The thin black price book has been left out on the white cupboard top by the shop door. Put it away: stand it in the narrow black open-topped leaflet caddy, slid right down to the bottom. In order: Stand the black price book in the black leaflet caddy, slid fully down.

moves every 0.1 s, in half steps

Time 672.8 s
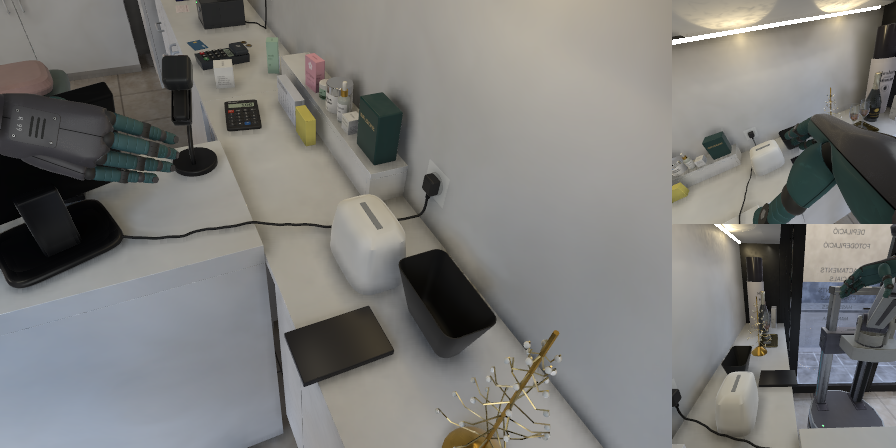C543 R438576372522564573596498472093t515490622i521603619m504605623r487605619l472601598e399564322

R500500503
hold
Ri501500500r500493502l500498501
Ri502500500m501500500r500464501l501481507
Rm502500500r501442485l504457503
Rm502500500r503439464l509440482
Ri501500500r504462462l509452467
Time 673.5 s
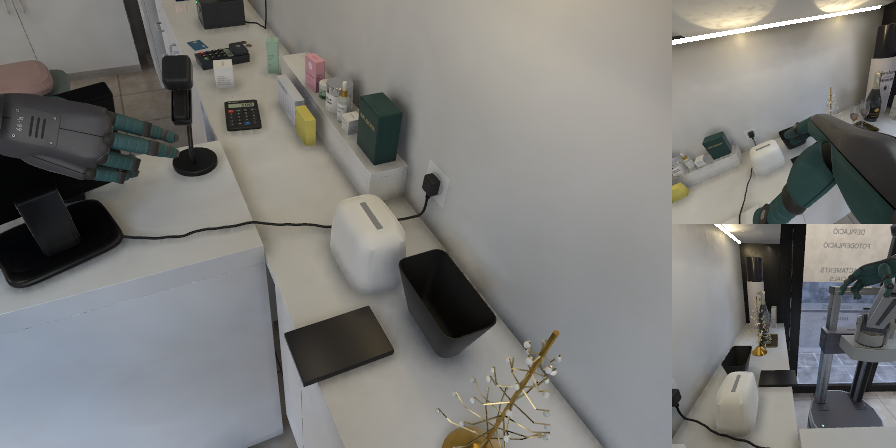C543 R438576372522564573596498472093t515490622i523603619m506605623r489547607l475558602e399564322

Rr503484472
Rr501496490l502495487
Rr500499494l502498494
R501508504497502497500t500504500i500497501m500496500
R505518506495504494500t500507500i500494502m500493500r500500497
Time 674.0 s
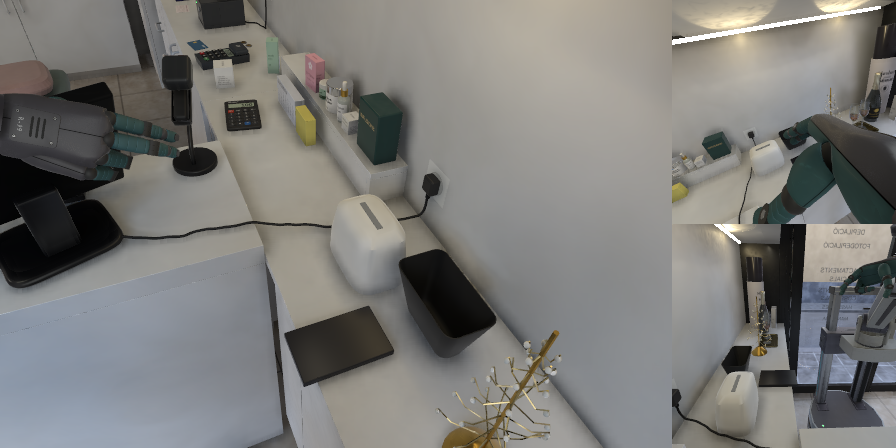C543 R438576372523565573596498472093t515491622i524603619m506604623r491532579l481533572e399564323

R511532506494504490500t500510500i500491503m500490500
R515542508490506485500t500511500i500492502m500489500
R522554510486510481500t500511500i500491502m500489500
R525566513482512476500t500511500i500491501m500489500
R528576510481512472500t500510500i500491501m500489500
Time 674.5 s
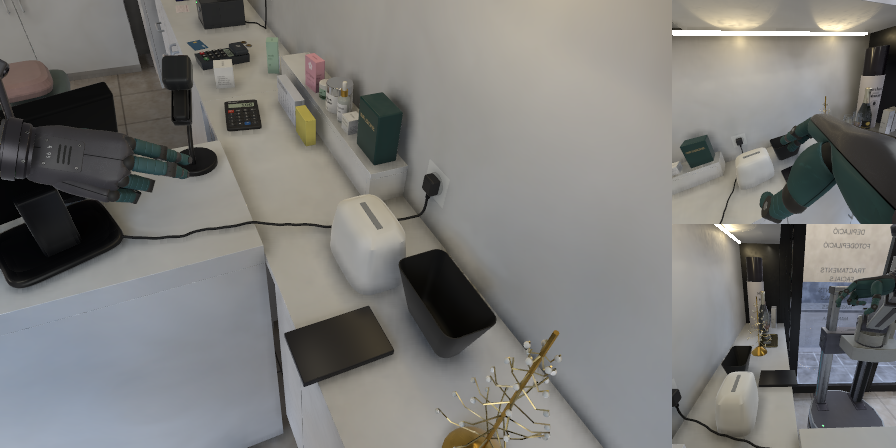C543 R443589373538567563592480466067t515507622i524589623m506588623r491532578l482532571e398577328

R528580510479512470500t500507500m500495500
R529582509479512470500t500506500i500495500m500495500
R529584509479512470500
R529584506479512470500t500499500i500497500
R530584503479512470500t500499500i500497500
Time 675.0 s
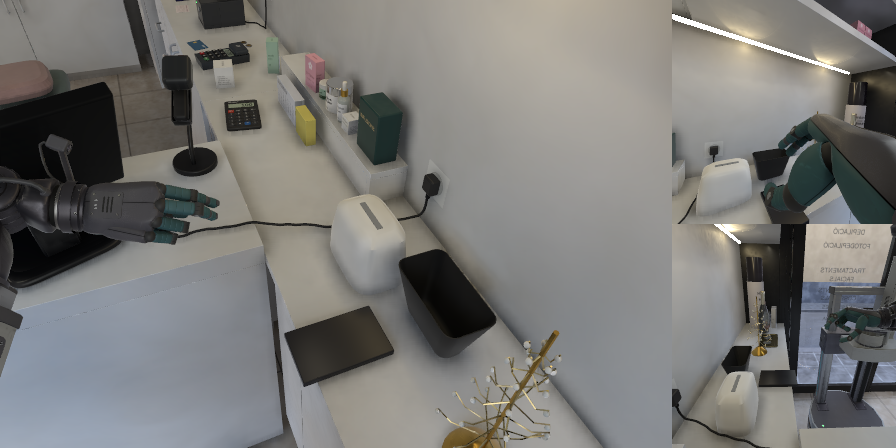C543 R451608375560564548580452463050t515516622i524581623m506580623r491532578l482532571e399603335

R528584502478512472500i500499500m500498500
R528586499478512472500t501510498i499494500m500493499r500499497l501500498
R529586496479510470500t500501500i500499500m501500500r500500499l501500500
R529586493479508470500t500506499i500496500m500498499r500499499l501500500
R528588489479508470500t499496501i500502500m500504501r500500501l500500501
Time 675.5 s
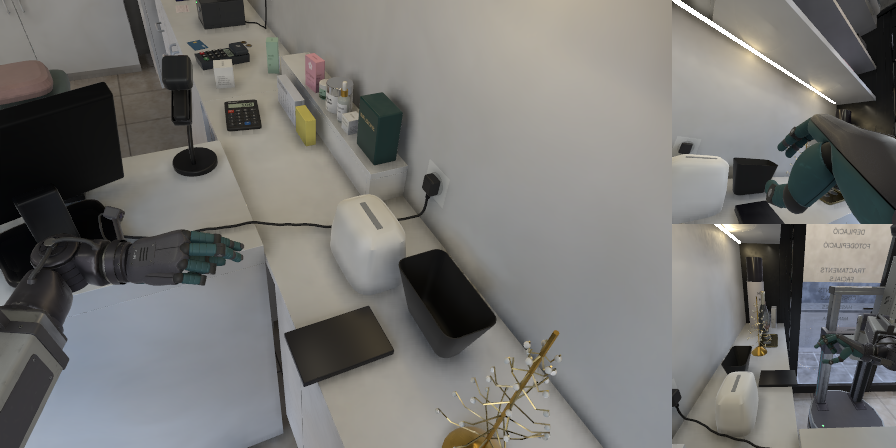C543 R461633373582550528557424469043t516519622i523577623m506577623r491531578l482532570e403631339

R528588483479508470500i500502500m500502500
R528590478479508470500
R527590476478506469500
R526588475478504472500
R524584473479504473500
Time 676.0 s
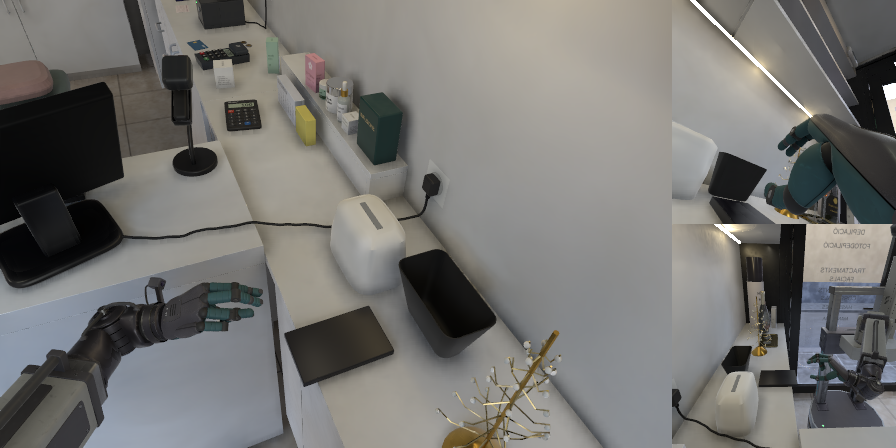C543 R468655366595528515531406483048t515516622i523579623m506579623r491531578l482532570e410661336

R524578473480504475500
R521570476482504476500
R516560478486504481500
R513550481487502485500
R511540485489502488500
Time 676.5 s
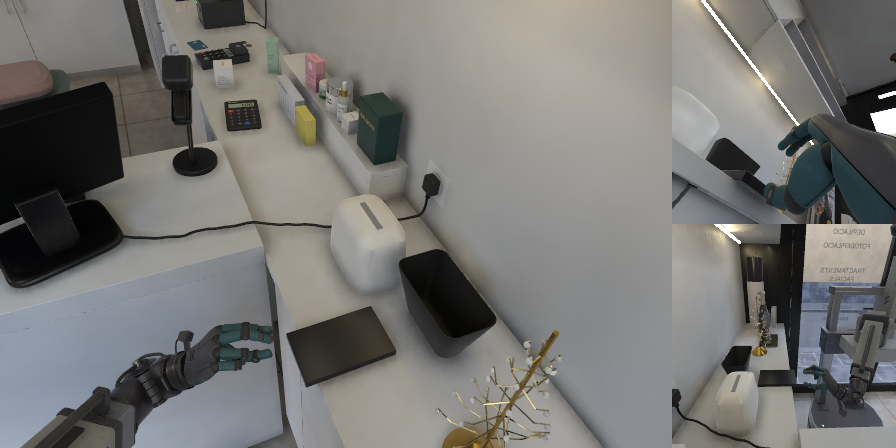C543 R473671360599511510511401495048t515516622i523579623m506579623r491531578l482532570e417683330

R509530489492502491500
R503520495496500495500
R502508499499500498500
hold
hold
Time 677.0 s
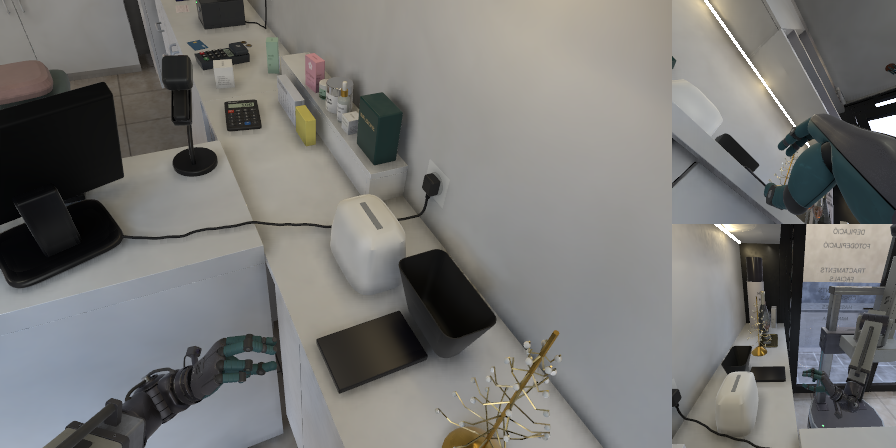C543 R475677358599505509505400500048t515516622i523579623m506579623r491531578l482532570e419688329

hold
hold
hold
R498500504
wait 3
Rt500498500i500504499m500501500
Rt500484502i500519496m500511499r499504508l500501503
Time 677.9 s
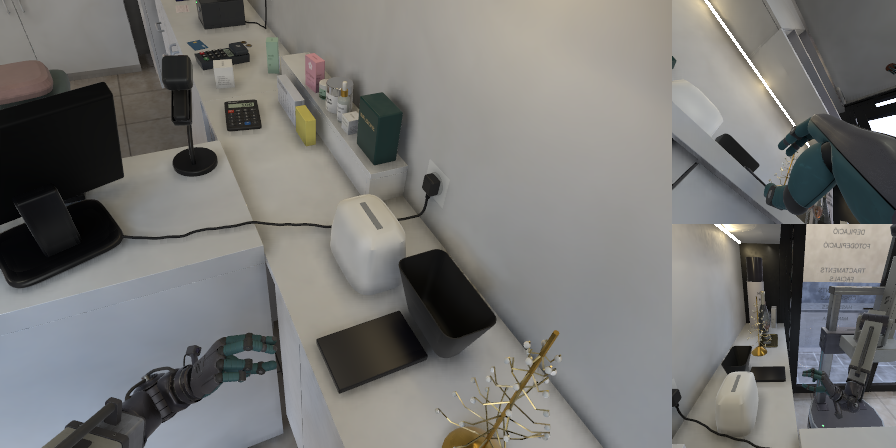C543 R475676358599505509505400500051t515515623i523581623m506580623r491531579l482532570e419688329

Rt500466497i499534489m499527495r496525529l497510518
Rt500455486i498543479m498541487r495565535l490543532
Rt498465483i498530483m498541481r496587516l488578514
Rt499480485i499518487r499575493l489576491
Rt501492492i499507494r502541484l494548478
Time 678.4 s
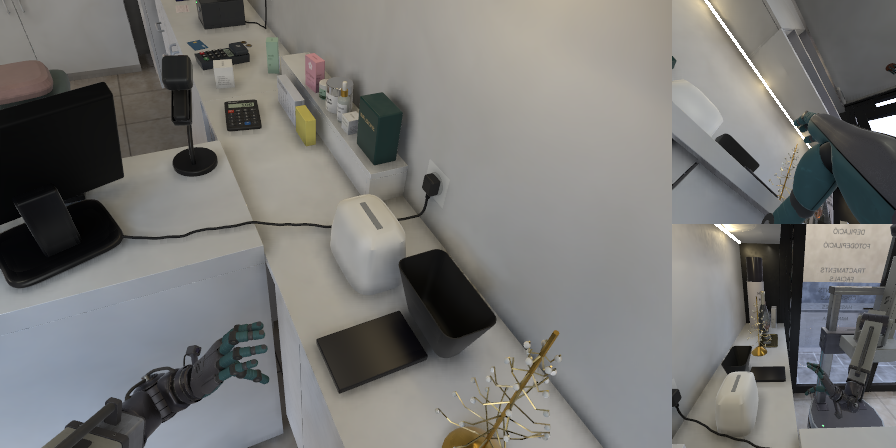C543 R475676358599505509505400500093t514465607i522628601m504630604r486624606l468612590e419688329

Rt501497496r501516489l499520482
Rt501499499i500499501m500501500r501503498l501505494
R501498502501502502500t500503502i500494505m500496504r500494506l503497503
R504494502502504506500t500507505i500491508m500493507r500490509l503493508
R507490502506506510500t500509508i500489509m500490509r500491507l502494508
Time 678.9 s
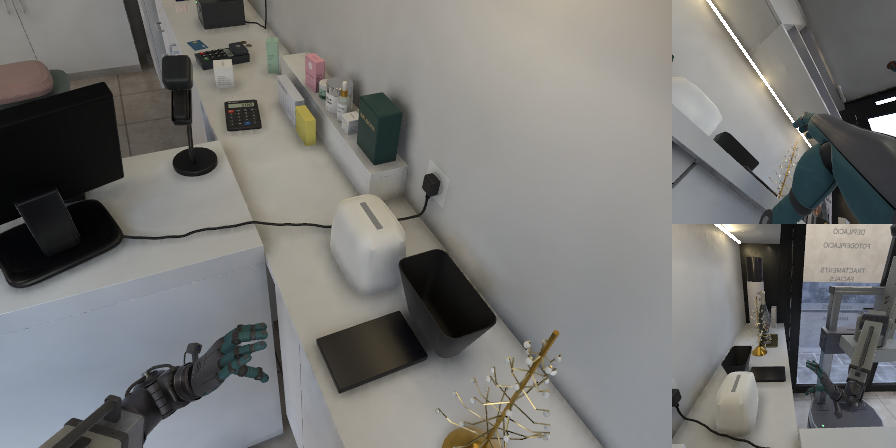C543 R476676358599507507507400499093t515466607i521625604m504628607r487626606l470618584e419687330

R510488502509508513500t500510508i500495505m500495505r500494504l501498503
R513484502512512516500t500504504i500496503m500494504r500496503l500499501
R514480501514514519500m500496503l500499501
R516478500517516522500t500502501i500498501m500499500
R518476500520518525500t500505502i500496502m500499500
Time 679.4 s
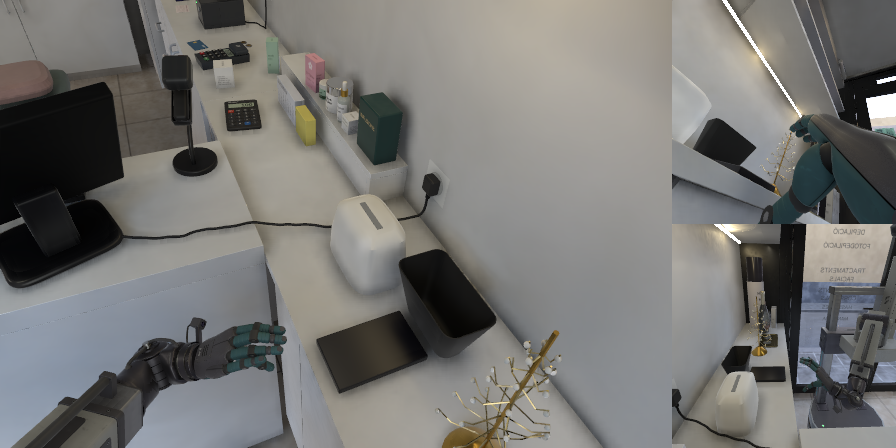C543 R480672357597525497525404483093t515474615i521617611m504620613r487619611l471614588e419677336

R520474498518518527500t500499500i500499500m500499501
R520476498518518527500t500501500m499500500
R518476500518518527500t500505502i500498501m500498501
R518478500520518525500t500501500i500501500m500499501
R517478498520518525500t500502501i501500500m500499501
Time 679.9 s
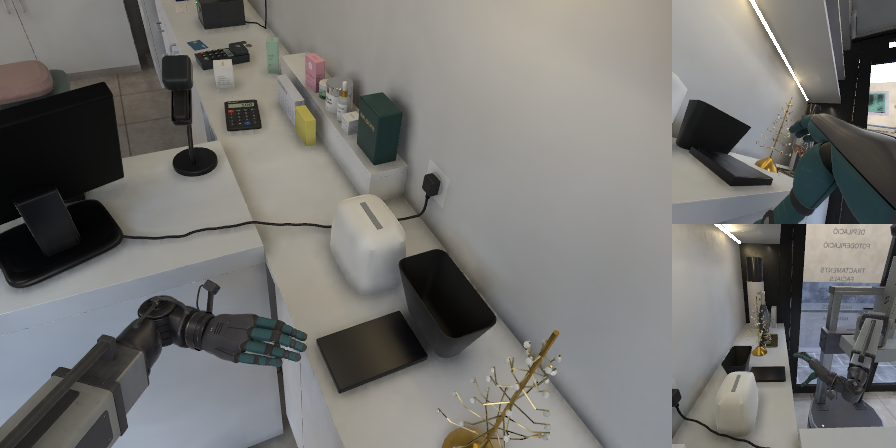C543 R485666356586550489542418462093t515478617i521616611m504618614r487619611l471614588e423661344

R520478498518518527500t500497498i500502499
R520480498518518527500
R520482498518518527500
R521484500520516525500
R526486499520518525500
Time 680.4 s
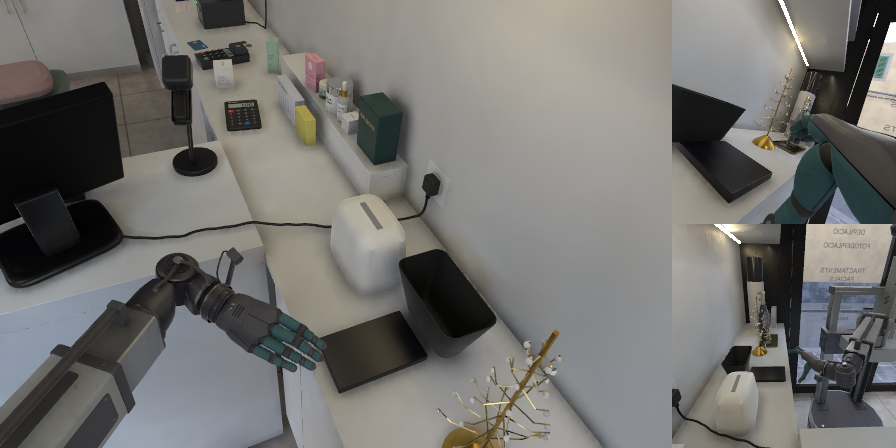C543 R490662355569571487553439441093t514476615i521617611m504618615r487619611l471614588e431644350

R527488500518518527500
R527492500518518527500
R530496500518518527500
R531500502518518524500
R531502502518518524500
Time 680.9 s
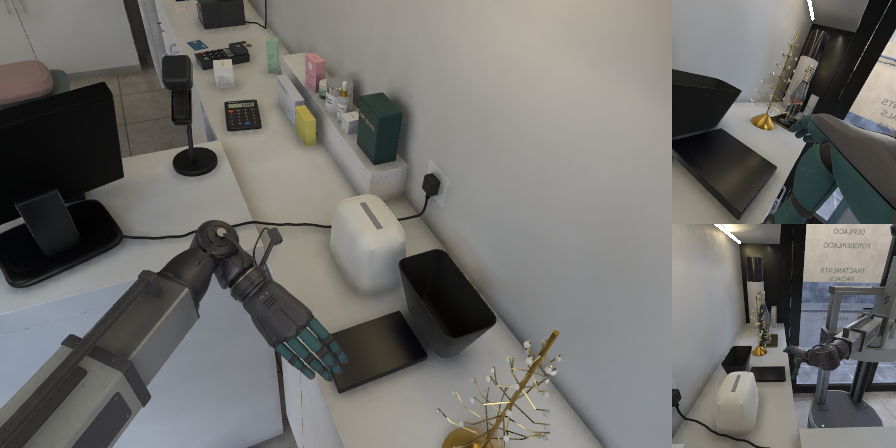C543 R497662355550586491554461425093t514476615i521617611m504618615r487619611l471614588e445631355

R530504500518518527500
R528504502518518527500
R525504502517518525500
R520504501516516521500
R514504501514514519500
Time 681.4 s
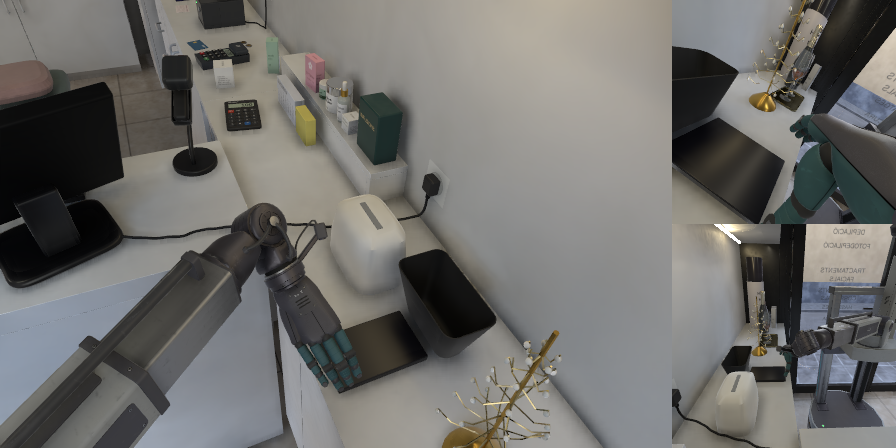C543 R503663355526596500546488412093t514476615i521617611m504618615r487619611l471614588e461622356

R511502501512510516500
R506502500510508515500
R503502500508508512500
R500500500505506509500
R500500503502504506500
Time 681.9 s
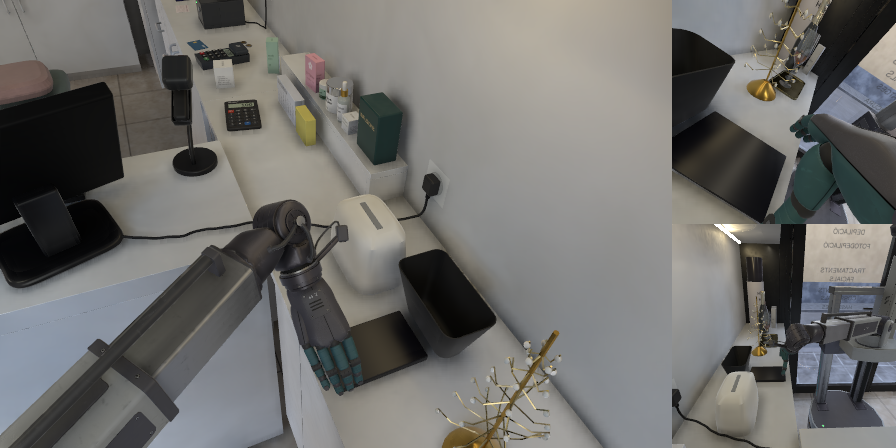C543 R504664355515599506540499408093t514476615i521617611m504618615r487619611l471614588e469619355

hold
R498498501
hold
hold
hold
R507508505497500505500
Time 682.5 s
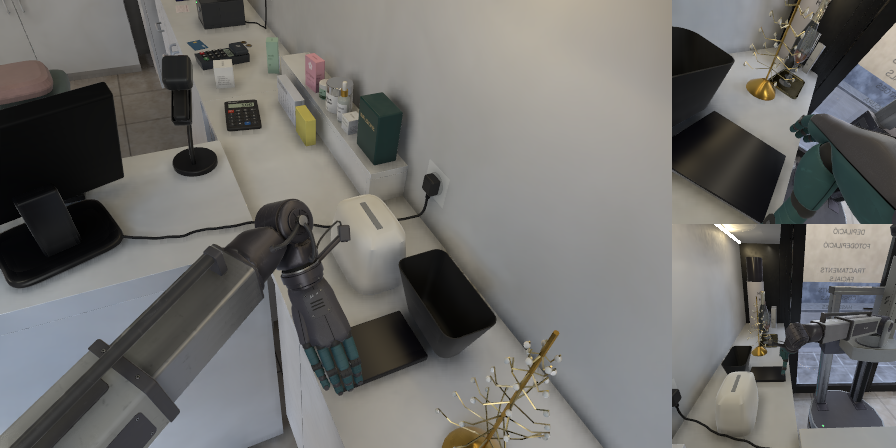C543 R505664355515599506540500408093t514476615i521617611m504618615r487619611l471614588e470618355

R516518510495500512500
R521532511493500517500
R518540508492500518500
R512542505493500514500
R505538503497500508500t501502500i500499501m500498501r500498501l501499501
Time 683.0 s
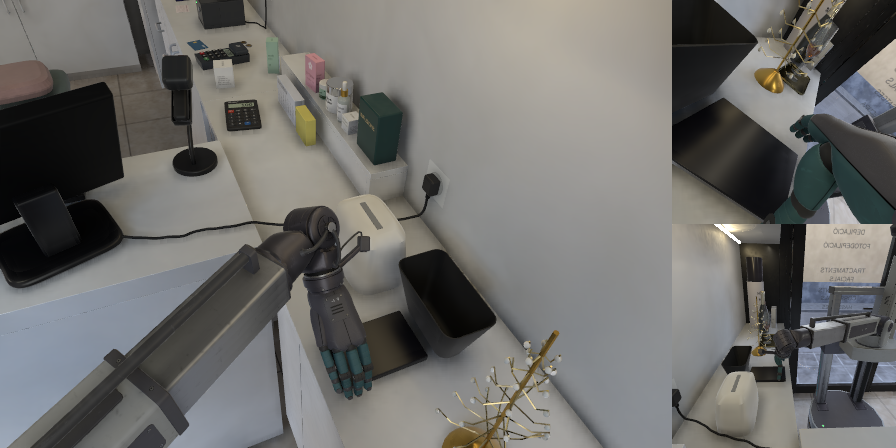C543 R509672357502600500540500408093t514476615i521617611m504618615r487619611l471614588e479624360

R500530503498500504500t501503501m500500501r500496503l501496503
R497520503t501509504i500496502m500498501
Rt501501501i500498501m500499501r500500501l500499501
Rt501502501i500498501r500499500l500500501
R498500501t501510503i500495502m500496501r500496502l500496503
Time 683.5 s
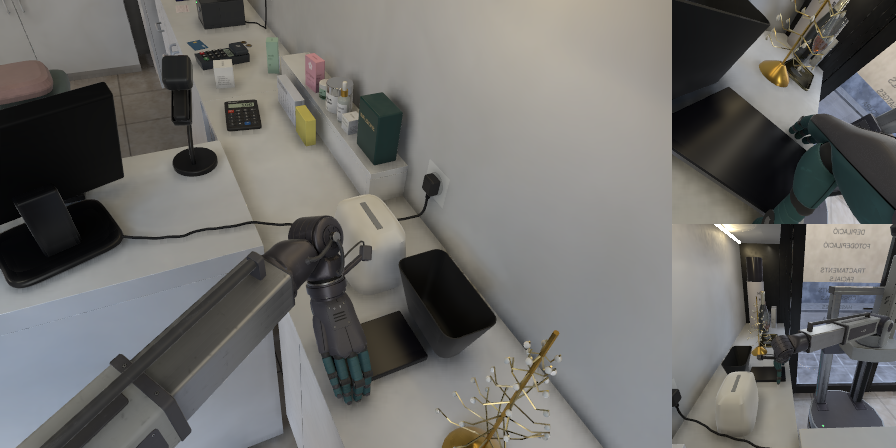C543 R509677357500600500540500408093t515481618i521614612m504617616r488616614l472611591e480628360

Rt501525505i500489504m500492502r500495503
Rt502540505i500481506m500488503l500496503
Rt503541503i500483504m500490502
Rt503538502i499484504m500493502r500498501
Rt503537501i499482504m500493502l500499501
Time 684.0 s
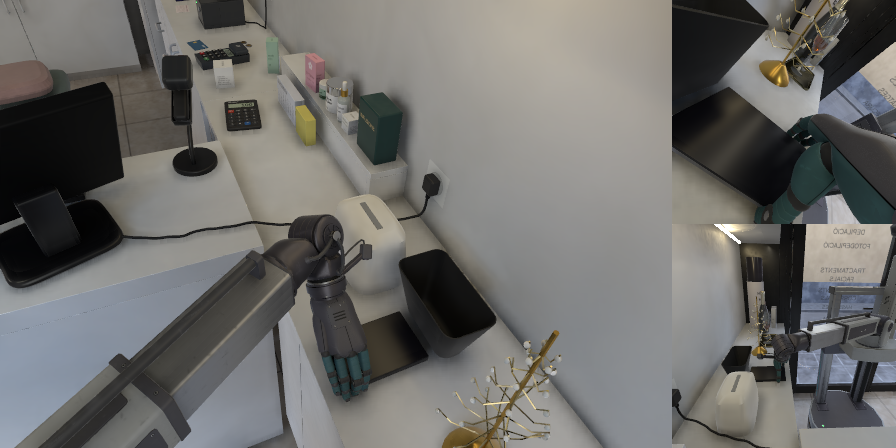C543 R509676357499600501540501408093t515492621i521607615m504608618r488611617l472606595e480627360

Rt502537500i499481504m500492502r500498501l500498501
Rt502538500i499480505r500497501l500497502
Rt501539499m500491502
Ri500479504r500494502
hold
Rt501540499i500478504m501490502r500496501l500499501
R497502500496498498500
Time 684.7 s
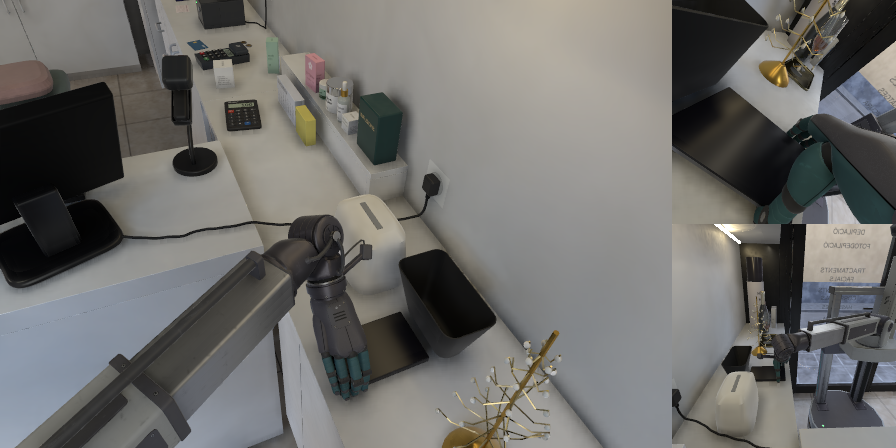C543 R509676357500600501540501408093t515492621i521606616m504606620r488608618l472603597e480627360

R493496498496494495500
R490488498493488495500t499542499i499478505m500491502r500498501l500499501
R487480498489486494500
R486474496488484492500
R485472495486482491500m501488502r501495502
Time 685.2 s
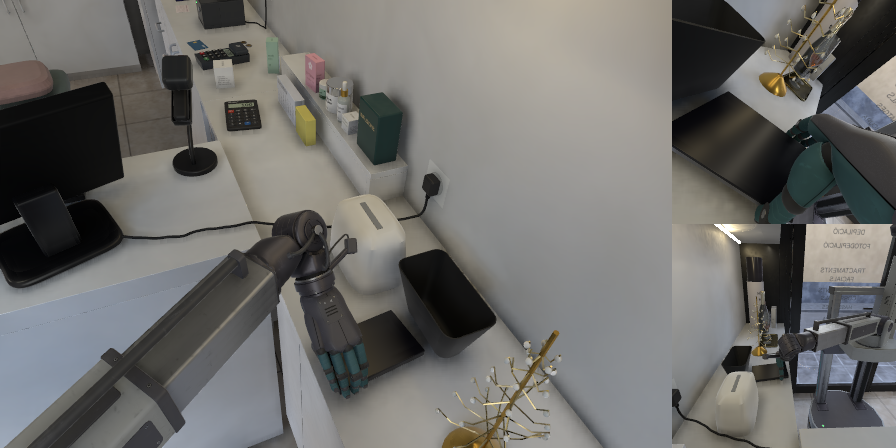C543 R507672356505600494550492414093t515493622i521607617m504608620r488610617l472602598e474626360

R483474496488482492500
R485478495489484494500t500540498r500493502
R488482495490488495500
R490486498492490494500
hold
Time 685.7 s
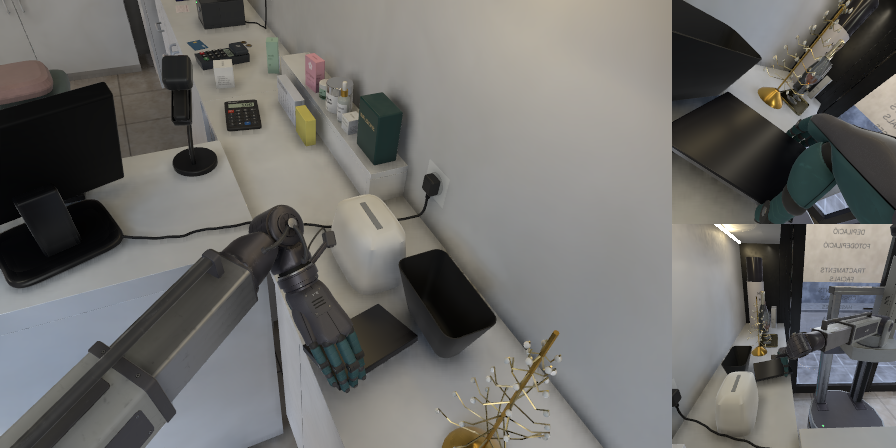C543 R504667354512598486559482422093t515494623i521607617m504608620r488609617l472602598e467625359

R496498501
hold
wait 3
R497494500496496498500
R494490500495492497500
R492486497492488494500t500538497i499475504
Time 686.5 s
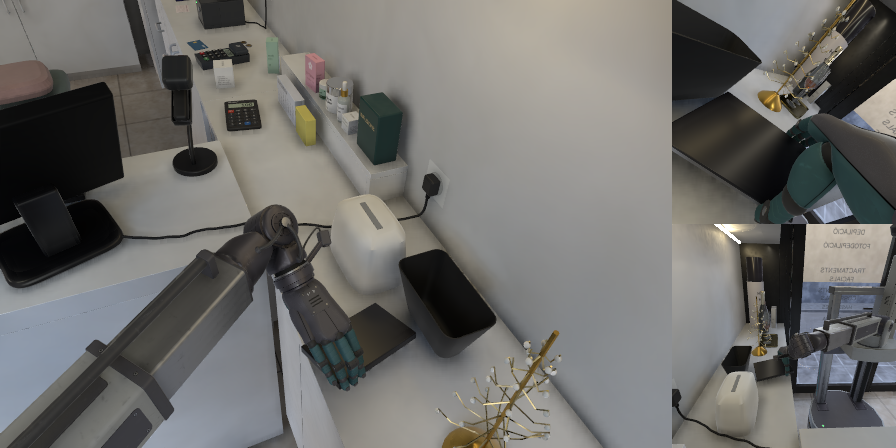C543 R503666354513598484561479424093t515494623i521608617m504608620r488609617l472602598e465625359

R490480495488484492500
R490474495484480490500
R492472497481476487500
R495470497480474486500
R497468497478474487500r500492503
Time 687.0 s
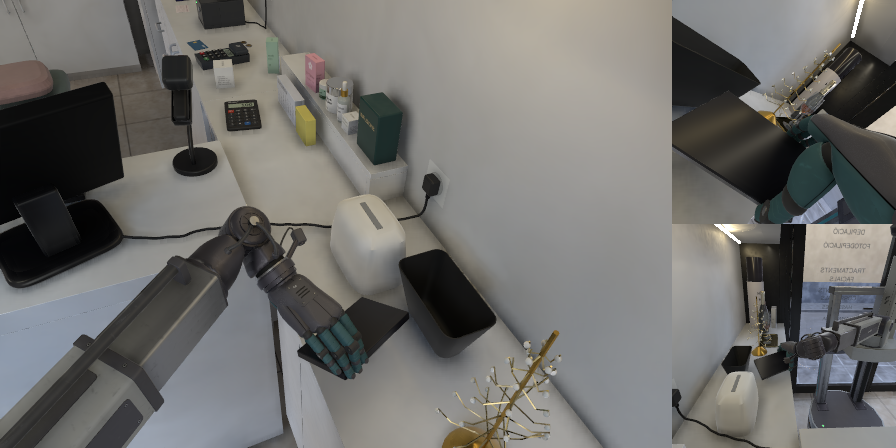C543 R502659352526593474572463441093t515494623i521607616m504608620r488609617l472602598e456625356

R502466499477472486500
R503466500477472486500
R503468500477472486500t500537497r500491503
R504468502477474486500
R507468502478474484500
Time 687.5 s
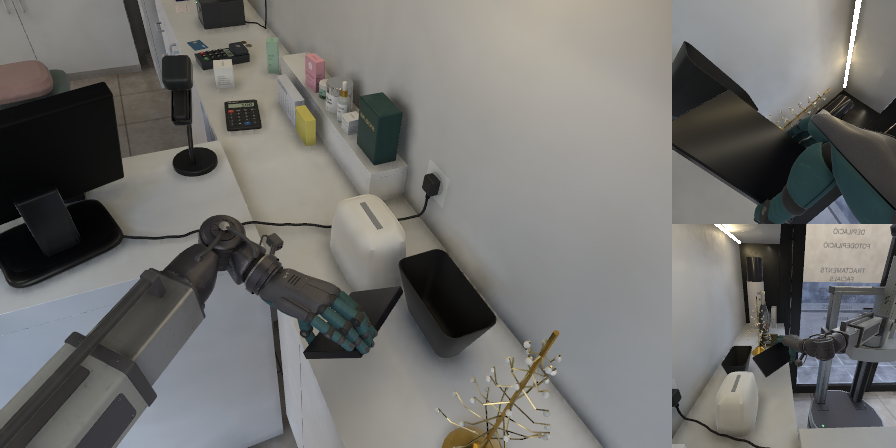C543 R504649351546580463577443473093t515494623i521607616m504608620r487609617l472602598e448626351

R511468504478472484500
R512468505477472486500t499537497r501490503
R514468507477474486500
R514468507478474484500
R517470507478474484500
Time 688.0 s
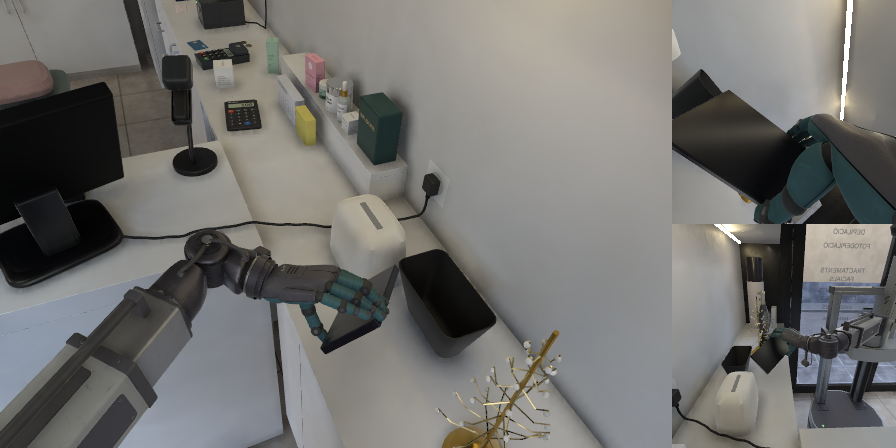C543 R509641352564567461573432502093t515494623i521607616m504608620r488609617l472602598e445627345

R518470508477474486500
R518470508475474484500
R518470508475474484500
R519470510477474486500t498536497r500489503
R521470508477474486500
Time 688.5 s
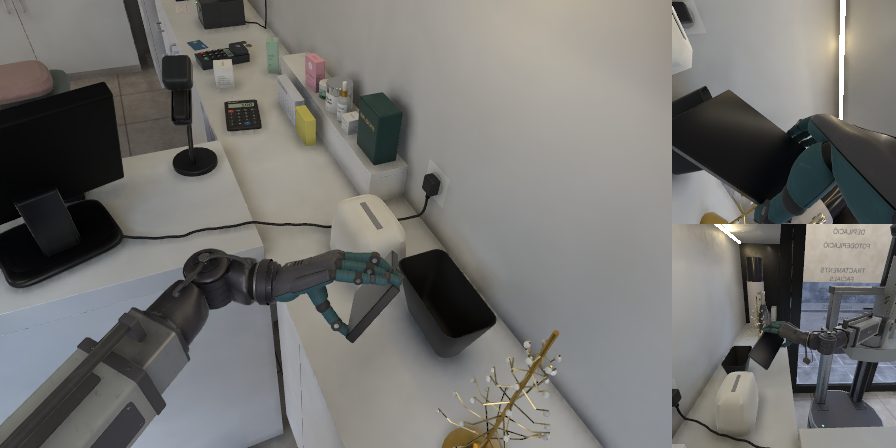C543 R515632354581547466558427537093t515494623i521607616m504608620r488608617l472602598e446628336

R521472508478472484500
R521472511478472484500
R521472511475474484500
R521474511475474484500
R521474508477474486500
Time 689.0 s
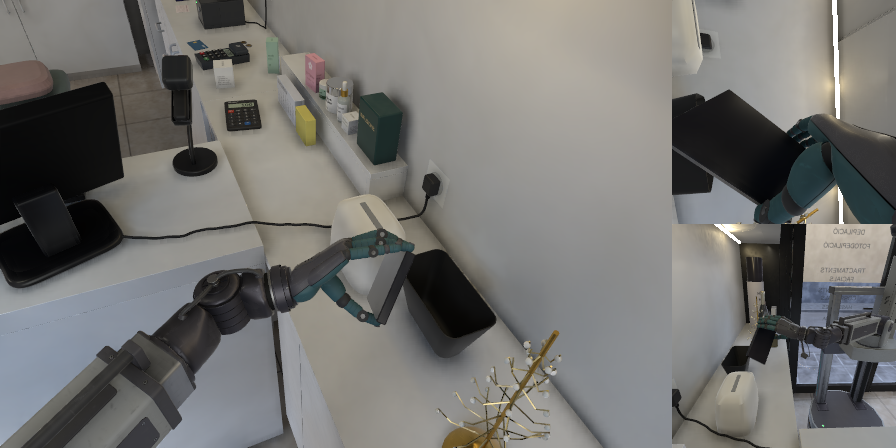C543 R521625357592531477538431562093t515494623i521607616m504608620r488608617l472602598e451628327

R521474508477474486500
R519474510475474487500
R519476510475474487500
R521476508475474487500
R521478508475474487500
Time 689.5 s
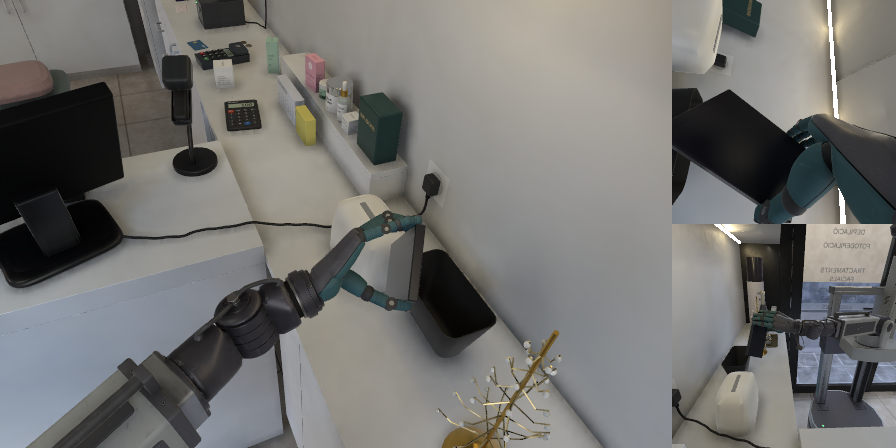C543 R527617360599514497511446584093t515494623i521607616m504608620r488608617l472602598e458625318

R519478507474474488500
R518480508474476488500
R519480507474476491500
R519484507474476491500t497536497i500474505r501488504
R518486505474476491500
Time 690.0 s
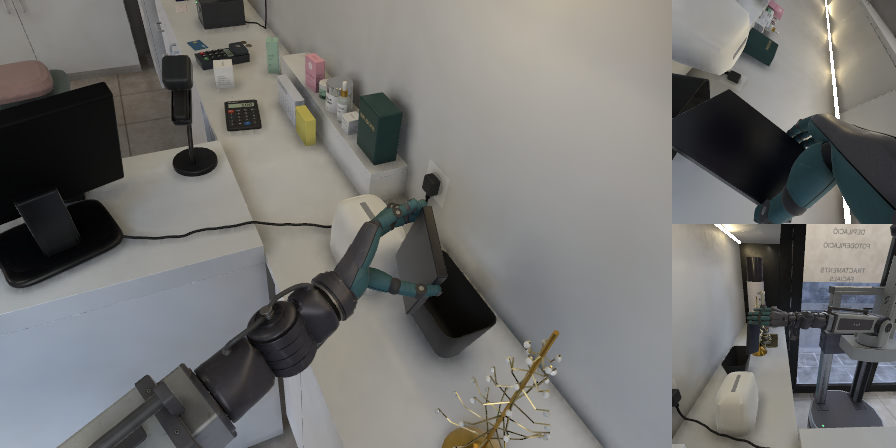C543 R533613362598507516487469594093t515494623i521607616m504608620r488608617l472602598e468619310

R517488507472476493500
R517492507473478494500r500486504
R517496507476482494500
R515498505479484494500
R512500505482486497500
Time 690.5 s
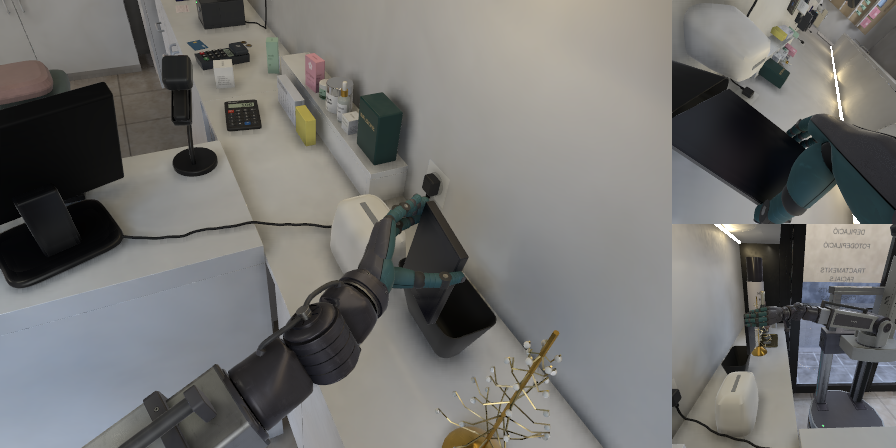C543 R537612364595506532469491595093t515494623i521607617m504608620r488608618l472602598e479613306

R508500503485488498500
R505500503487492498500
R504500502493494498500
R501498502497496500500
hold
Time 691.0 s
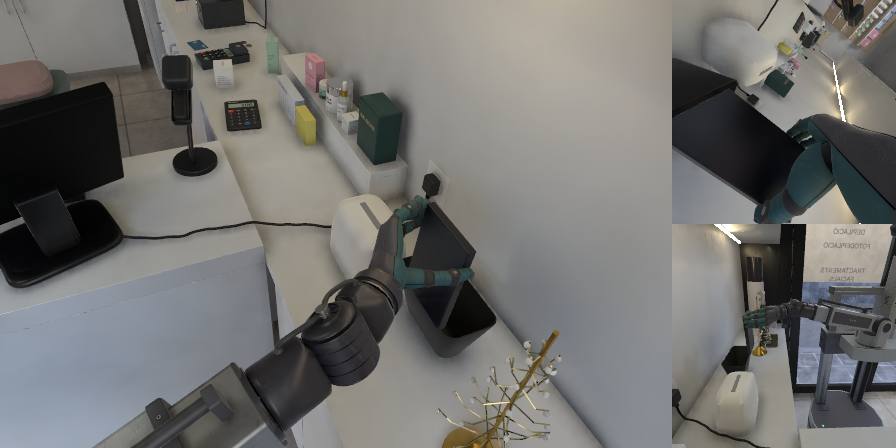C543 R539612364592508537463499593093t515494623i521607617m504608620r488608618l472602598e483610305

hold
R498500501
R500500503
R506500510499500498500
R514500519
R525504529500500497500
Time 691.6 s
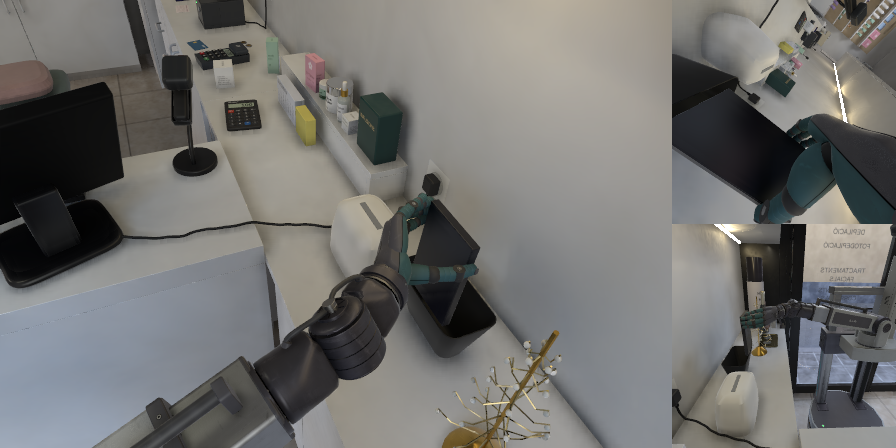C543 R541612366592508537463500593093t515494623i521607617m504608620r488608618l472602598e485610307

R530510535502500496500
R530528535500500494500
R526550530500500494500
R516568521
R506576510500500497500
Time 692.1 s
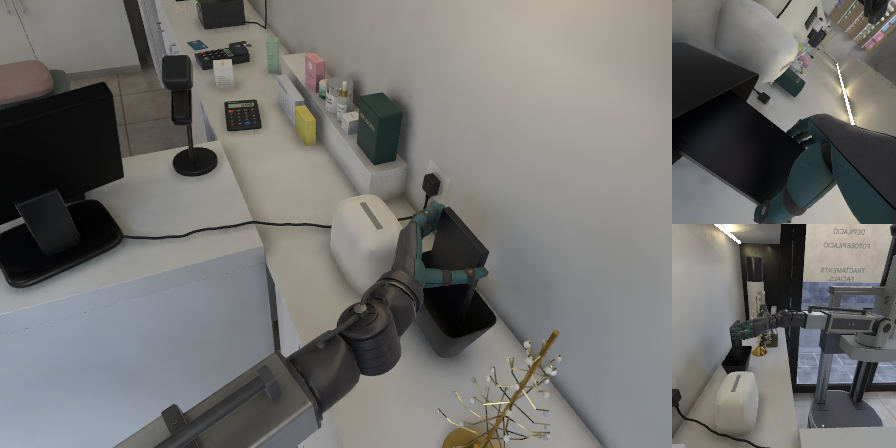C543 R548624374593504537463500593093t515494623i521607617m504608620r488608618l472602598e492620314

R500574503
R497568500
R497560500
R497552500
R498540501
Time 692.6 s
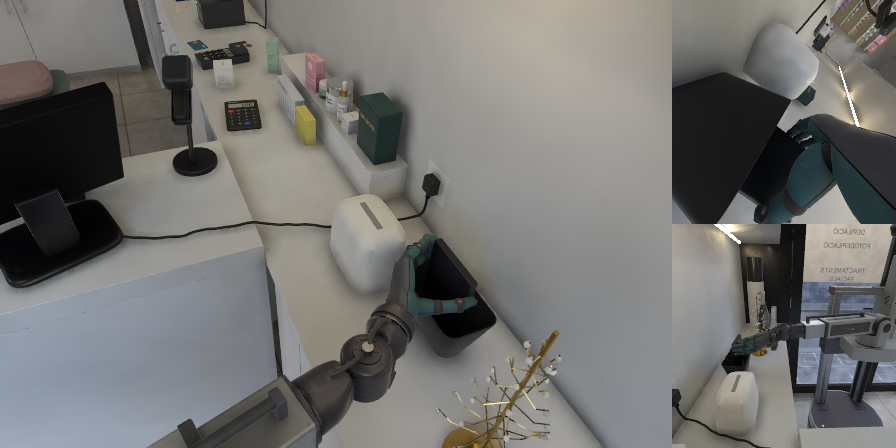C543 R549641374593503537463500593093t515494623i521607617m504608620r488608618l472602598e492634314

R497532503
R497522503
R496516501
R497510500
Ri501473505r503486504
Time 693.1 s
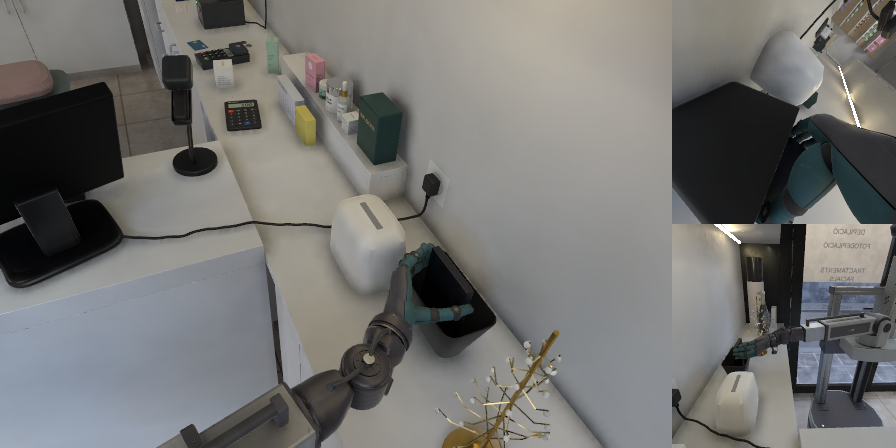C543 R548645373593503537463500593093t513494623i520607616m503608620r486608618l472602598e492639314

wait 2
Rt500518501i501487504m501494501r501493502
Rt501500500i500500499m500499500r499500500
Rt500499500m500501500l500501500
R500504503i500501500m500501500r500501500l500501499
Rt501501500i500501500m500501499r501501499l500502499
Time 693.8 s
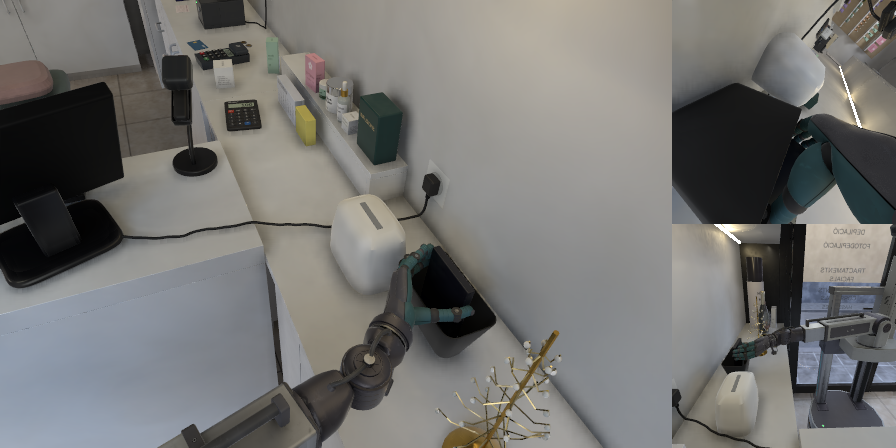C543 R548646374593503537463500593093t511491622i519609616m502609620r485610617l472602598e492639314

Rt501500500m500501499r501501499
Rt502496498i500504497m500505497r500505497l500504497
Rt507487493i501508494m501510494r501507495l501507495
Rt503485493i502509493m501510493r501507495l500510491
Rt499490495i502506496m501506496r501505496
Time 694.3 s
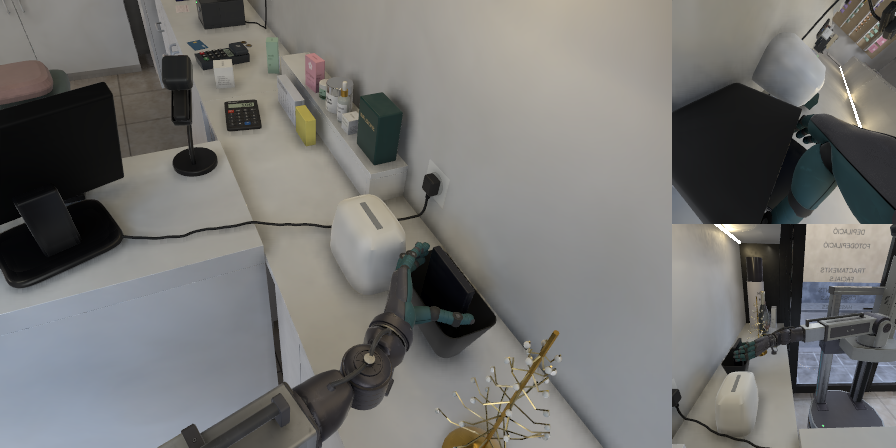C543 R548646374593503537463500593093t516478616i520618609m503620613r487618612l472612591e492639314

Rt498496498i501502500l499505496
Ri500499501m501499501
R489494499
R474488491i500499500
R454478484m500500501
